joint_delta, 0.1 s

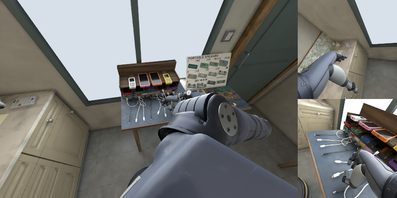R joints -52 39 39 101 95 -46 -32, 266 -498 49, 6 34 -94, 100 -7 3, 8, tips 17 31 106, 18 64 108, 6 44 74, -10 40 66, -21 39 59. L joints 84 15 -50 88 45 -108 51, 607 60 454, 0 0 -100, -100 0 0, 96, tips 15 12 123, 21 -106 124, 4 -106 125, -13 -107 122, -28 -104 102. Torso joints 844. Base. Head -53 50. Camera 97 -62 691, 39 -51 -76, -79 -61 0

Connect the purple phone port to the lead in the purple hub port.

R558534474424564368317501t500500500i500500500m500500500r500500499l500501499 L500499499498500501500500 B500500500
